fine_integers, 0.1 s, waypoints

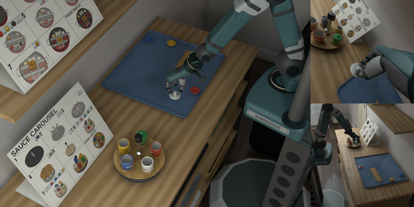R 419 264 192, 0 -1 -100, 82 57 -1, 4, tips 16 32 124, 17 57 125, 7 45 63. Base. Camera -294 1330 1473, 42 -55 -73, -79 -61 0
41870,26427,19217,14485,27834,-126,387,1556,3216,12430,1656,5747,12548,653,4459,6308,0,0,0

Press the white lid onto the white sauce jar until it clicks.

40935,29876,19875,13627,28313,80,0,1640,4225,12164,1792,4737,12211,650,4458,6293,7,1,-6
